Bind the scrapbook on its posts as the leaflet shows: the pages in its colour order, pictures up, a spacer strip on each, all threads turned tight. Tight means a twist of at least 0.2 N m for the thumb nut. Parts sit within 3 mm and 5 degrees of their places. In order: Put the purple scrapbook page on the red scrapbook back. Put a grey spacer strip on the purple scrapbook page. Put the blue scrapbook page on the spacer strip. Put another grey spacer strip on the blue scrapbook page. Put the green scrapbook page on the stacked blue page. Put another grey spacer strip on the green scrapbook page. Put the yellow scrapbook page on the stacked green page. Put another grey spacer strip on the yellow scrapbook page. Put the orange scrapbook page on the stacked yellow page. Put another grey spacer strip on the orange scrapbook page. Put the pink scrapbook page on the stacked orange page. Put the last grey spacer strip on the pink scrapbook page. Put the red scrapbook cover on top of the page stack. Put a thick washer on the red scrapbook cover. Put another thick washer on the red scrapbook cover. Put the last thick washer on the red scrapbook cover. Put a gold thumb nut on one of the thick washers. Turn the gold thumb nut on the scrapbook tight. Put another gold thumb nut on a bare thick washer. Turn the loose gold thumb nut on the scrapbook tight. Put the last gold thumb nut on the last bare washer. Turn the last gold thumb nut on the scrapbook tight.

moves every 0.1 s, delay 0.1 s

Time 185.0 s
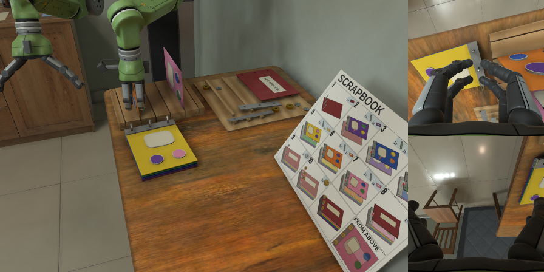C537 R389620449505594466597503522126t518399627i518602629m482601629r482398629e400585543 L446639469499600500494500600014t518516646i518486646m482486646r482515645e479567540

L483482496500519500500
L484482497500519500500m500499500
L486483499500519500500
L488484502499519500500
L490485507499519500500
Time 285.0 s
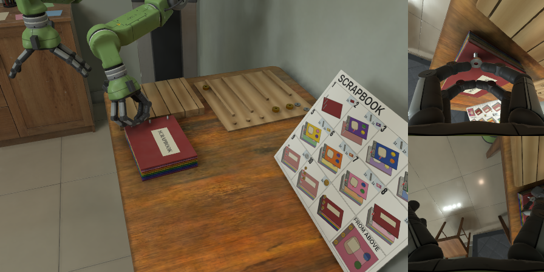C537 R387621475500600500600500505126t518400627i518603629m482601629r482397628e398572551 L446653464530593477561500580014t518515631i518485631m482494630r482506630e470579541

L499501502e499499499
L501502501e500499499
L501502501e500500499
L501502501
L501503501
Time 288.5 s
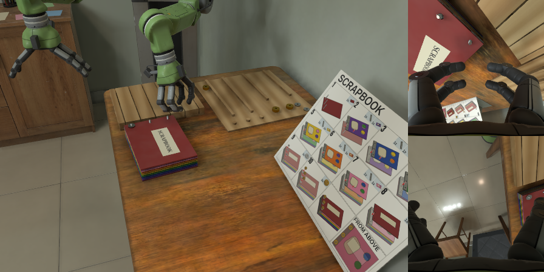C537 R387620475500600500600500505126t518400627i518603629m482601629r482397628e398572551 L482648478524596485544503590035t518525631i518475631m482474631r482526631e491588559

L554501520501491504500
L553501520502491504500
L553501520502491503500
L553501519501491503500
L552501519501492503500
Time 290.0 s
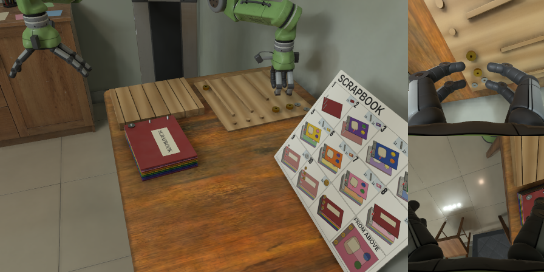C537 R387620475500600500600500505126t518400627i518603629m482601629r482397628e398572551 L567650509504600498496502600035t518525631i518475631m482474631r482526631e517590571

L547502518501492503500
L539505515501494502500
L525510510501496501500
L512513505
L502509502500499499500
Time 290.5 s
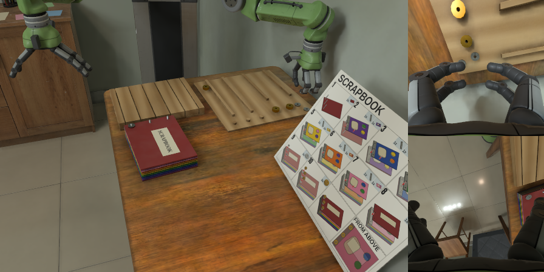C537 R387620475500600500600500505126t518400627i518603629m482601629r482397628e398572551 L584654516499600500487500599035t518525631i518475631m482474631r482526631e527588568

L500502501
hold
hold
hold
hold
L499499500
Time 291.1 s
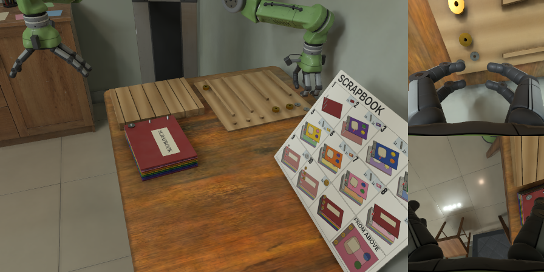C537 R387620475500600500600500505126t518400627i518603629m482601629r482397628e398572551 L585655516500600500486500599035t518525631i518475631m482474631r482526631e527589567

hold
hold
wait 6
L499510501t500495500i500505500m500505500r500495500
L499520502t500496499i500503499m500503499r500496499
L499524503t500497500i500502500m500502500r500498500
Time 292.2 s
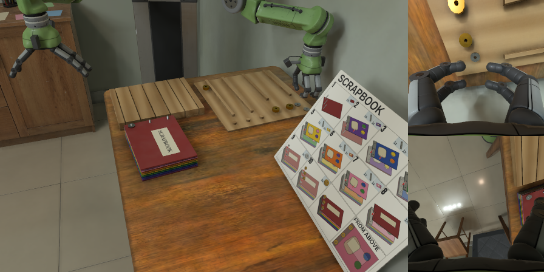C537 R387620475500600500600500505126t518400627i518603629m482601629r482397628e398572551 L584658516500600500486500599031t518523631i518476631m482476631r482524631e527589567

L500521502t500501499i500501499m500501499r500499499
L500517501t500499499i500504499m500504499r500496499
L499512501499500500500t500501500i500500501m500501500r500499500
L499506501t500499499i500503499m500503499r500497499
Lt500499501i500500501m500500501r500500501
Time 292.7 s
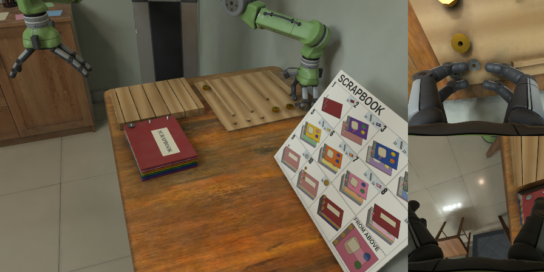C537 R387620475500600500600500505126t518400627i518603629m482601629r482397628e398572551 L584668516500600500486500599027t518521630i518479630m482479630r482520630e528592567

Lt500499499i500503499m500502499r500498499
Lt500499501i500501501m500501501r500499501
Lt500496500i500504500m500504500r500495500
Lt500496501i500504501m500504501
Lt500496500i500505500m500505500r500495500
Lt500497500i500505500m500505500r500495500
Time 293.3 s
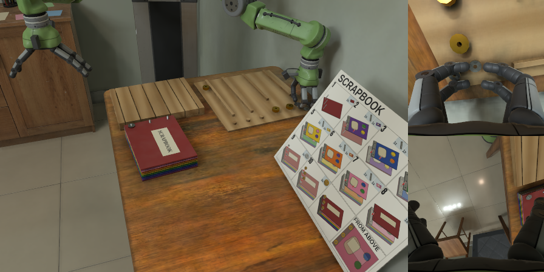C537 R387620475500600500600500505126t518400627i518603629m482601629r482397628e398572551 L584668516500600500486500599019t518518630i518483630m482483630r482517630e527592567

Lt500501500i500501500m500505500r500495500
Lm500505500r500495500
Li500500499m500505500r500495500
Lt500501500m500505500r500495500
Lm500505500r500495500
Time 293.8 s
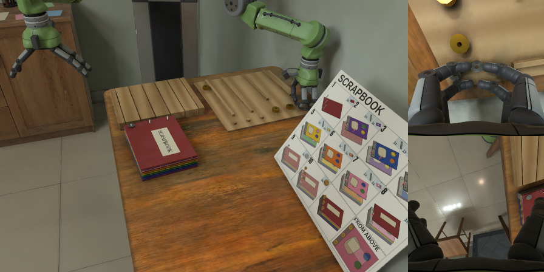C537 R387620475500600500600500505126t518400627i518603629m482601629r482397628e398572551 L584668516500600500486500599017t518518630i518485631m482490630r482510630e527592567

Lm500505500r500496500
Lt500496499i500503499m500502498r500498498
Lt500496500i500502500m500502499r500498499
Lt500496500m500503499
Lt500497499i500503498m500504498r500496498
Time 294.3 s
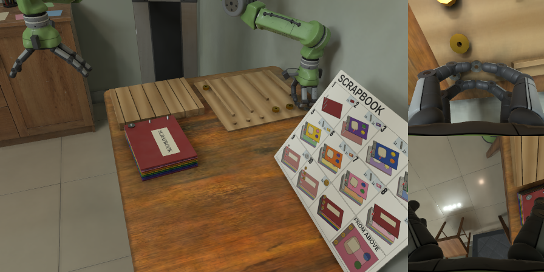C537 R387620475500600500600500505126t518400627i518603629m482601629r482397628e398572551 L584668516500600500486500599016t518516631i518484631m482493630r482506630e527592567

Lt500496498i500507496m500507496r500493496
Lt500494497i500510495m500509495r500491495
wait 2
L500489501i500510495
L498479500
L488474497
L475476493
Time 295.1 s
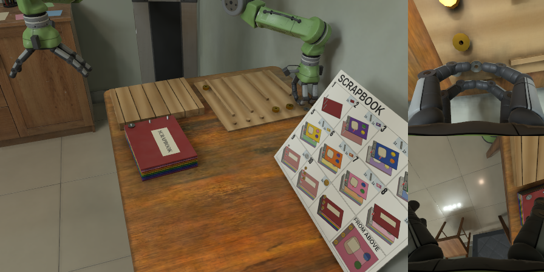C537 R387620475500600500600500505126t518400627i518603629m482601629r482397628e398572551 L584664516500600500486500599016t518516631i518484631m482494630r482506630e527591567

L461482488
L452489485
L448493484
L448494483
L448495483
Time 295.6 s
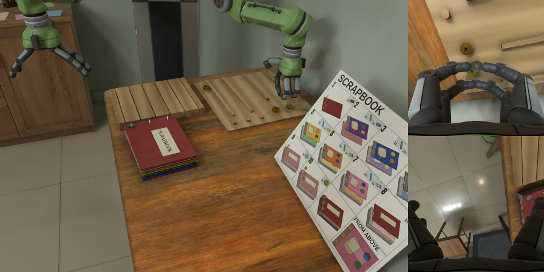C537 R387620475500600500600500505126t518400627i518603629m482601629r482397628e398572551 L565656509501600500486500599016t518516631i518484631m482494630r482506630e517590571

L448494483
L448494484
L448494484
L448495483
L448495483
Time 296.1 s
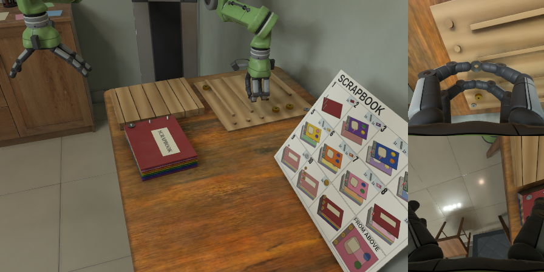C537 R387620475500600500600500505126t518400627i518603629m482601629r482397628e398572551 L538653500501600500486500599016t518516631i518484631m482494630r482506630e509588572

L447494483
L448493483
L448494483
L449494484
L448494484
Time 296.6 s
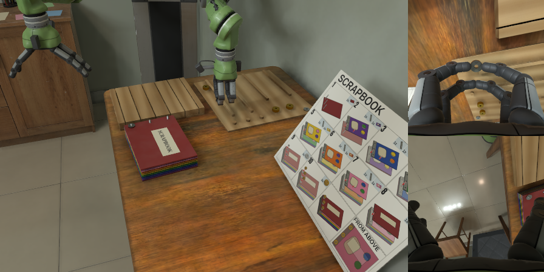C537 R387620475500600500600500505126t518400627i518603629m482601629r482397628e398572551 L511650491501600500486500599016t518516631i518484631m482494630r482506630e504586568

L449494484500501501500
L449494484
L449493483
L449494483
L451496484
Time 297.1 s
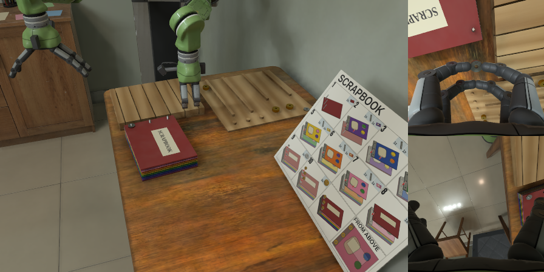C537 R387620475500600500600500505126t518400627i518603629m482601629r482397628e398572551 L481647480501600500487500599016t518516631i518484631m482494630r482506630e494581555

L459506488
L470517491
L484521496
L494518499
L500511501
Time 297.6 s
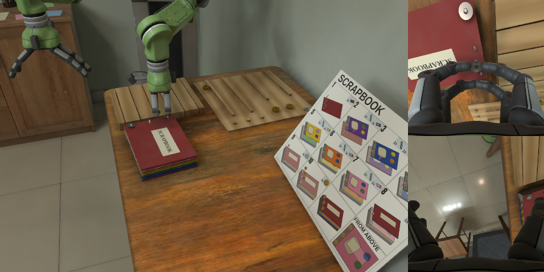C537 R387621475500600500600500505126t518400627i518603629m482601629r482397628e398572551 L464652475500600501487499599016t518516631i518484631m482494630r482506630e488580548

hold
hold
hold
hold
hold
L502500501
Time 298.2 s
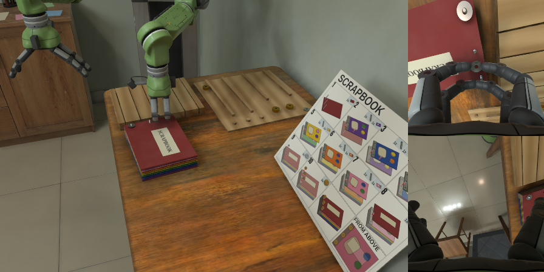C537 R387621475500600500600500505126t518400627i518603629m482601629r482397628e398572551 L464655475500600500487500599016t518516631i518484631m482494630r482506630e488581548

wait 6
L501499501
hold
L498499501
L492500499
L488500498
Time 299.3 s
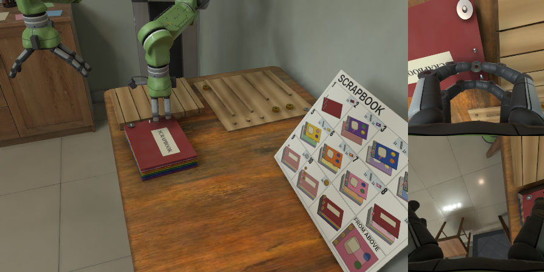C537 R387620475500600500600500505126t518400627i518603629m482601629r482397628e398572551 L464655475500600500487500599016t518516631i518484631m482494630r482506630e488581548

L487500497
L489500498
hold
L499500500
L501502501
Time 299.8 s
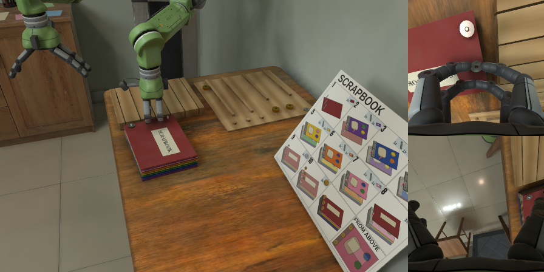C537 R387621475500600500600500505126t518400627i518603629m482601629r482397628e398572551 L459656473500600500487500599016t518516631i518484631m482494630r482506630e485579545

L501503501
L501504501
L501505501
L501505501
L500503501
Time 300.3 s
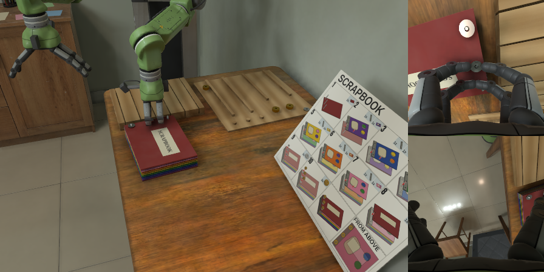C537 R387621475500600500600500505126t518400627i518603629m482601629r482397628e398572551 L459658473500600500487500599016t518516631i518484631m482494630r482506630e485580545

hold
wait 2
Lt500497498i500505497m500505497r500495497
Lt500499500i500501500m500501500r500499500
Lt500501500i500499500m500499500r500501500
Lt500502500i500498500m500498500r500502500
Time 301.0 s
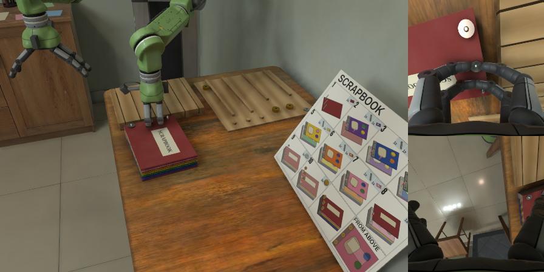C537 R387621475500600500600500505126t518400627i518603629m482601629r482397628e398572551 L459659473500600500487500599016t518516631i518484631m482494630r482506630e485580545

Lt500503500i500497500m500498500r500502500
Lt500506500i500493500m500490500r500510500
Li500493500m500487500r500513500
Lt500502500i500496500
Li500500499
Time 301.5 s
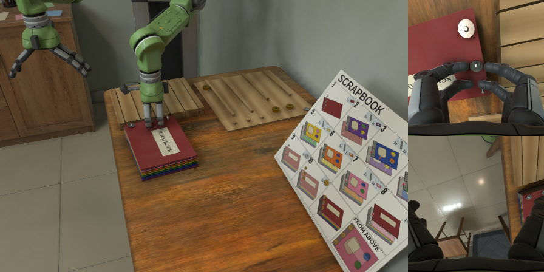C537 R387621475500600500600500505126t518400627i518603629m482601629r482397628e398572551 L459659473500600500487500599027t518521631i518479631m482486631r482514631e485580545

Li500502500
hold
Lt500500499i500501500
L501495501
L501484501
L507475503500501500500t500504500i500496500m500495500r500505500
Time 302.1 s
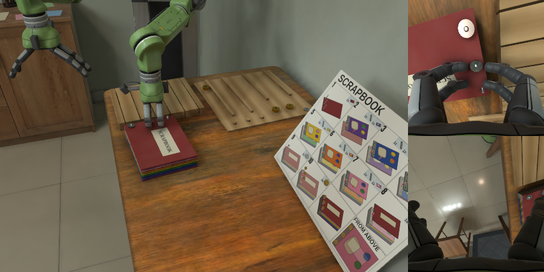C537 R387621475500600500600500505126t518400627i518603629m482601629r482397628e398572551 L459658473500600500487500599027t518521631i518479631m482479631r482521631e485580545

L519472506500503500500
L533478509500505500500i500496500
L546489511500506500500
L554498513501508500500
L556502513501508499500
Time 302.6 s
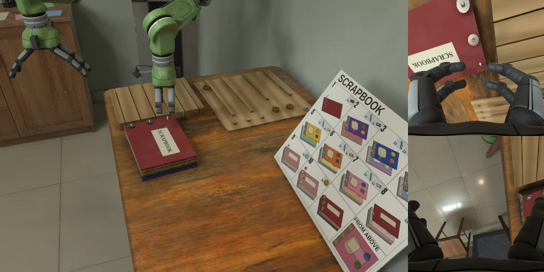C537 R387621476500600500600500505126t518400627i518603629m482601629r482397628e398572551 L471647476499600499493501600034t518525630i518475631m482475631r482525631e492579552

L555502513501508499500
L554501513500508499500
L555501514500508500500
L555501514500508499500
Re500499499 L555502514501509499500e514508508
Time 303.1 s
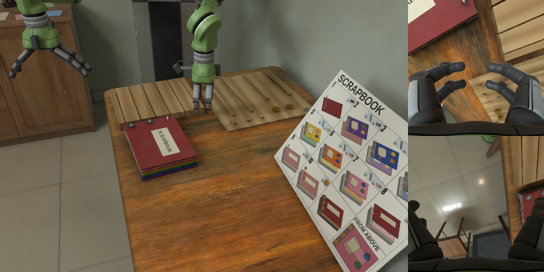C537 R387621475500600500600500505126t518400627i518603629m482601629r482397628e398572551 L500648483499600499508501600035t518525630i518475631m482475631r482526631e502583561

L555501513501509499500
L555501513500508499500
L554501513500508499500
L554501514500508499500
L554500513500508499500
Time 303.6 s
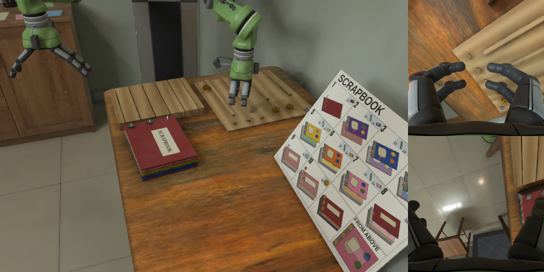C537 R387620475500600500600500505126t518400627i518603629m482601629r482397628e398571551 L529649490499600500523500597035t518525630i518475631m482475631r482526631e509586565

L554501513500508499500
L554501512500508499500
L554501513500508499500
L554500513500508499500
L554500513500508499500
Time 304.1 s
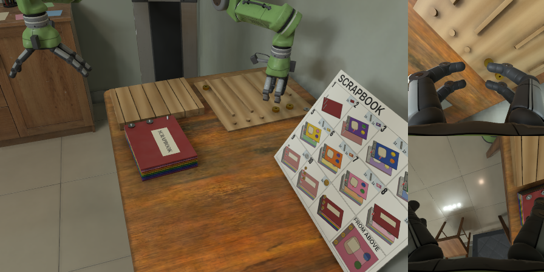C537 R387620475500600500600500505126t518400627i518603629m482601629r482397628e398571551 L557650497499600500538500593035t518525630i518475631m482475631r482526631e518586563

L554500512500508499500
L552501512500508499500
L547503511500507499500
L536507509500505499500
L520512505
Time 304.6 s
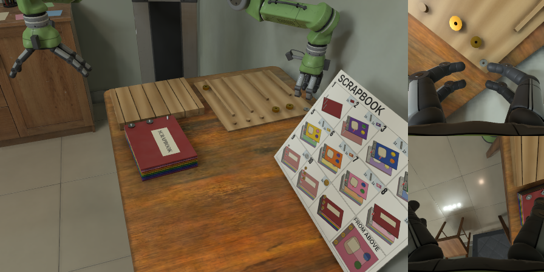C537 R387620475500600500600500505126t518400627i518603629m482601629r482397628e398571551 L585651503499600500551500586035t518525631i518475631m482475631r482526631e532584559

L507512502499501498500
L500507501
hold
L499499500500500500500
hold
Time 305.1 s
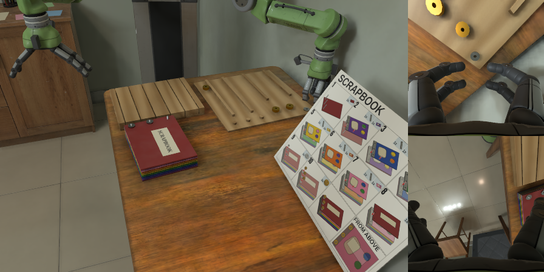C537 R387620475500600500600500505126t518400627i518603629m482601629r482397628e398571551 L591656505500600500553500585035t518525631i518475631m482475631r482526631e535585558

hold
hold
hold
hold
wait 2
L498509501t500495500i500505500m500505500r500495500e500497499
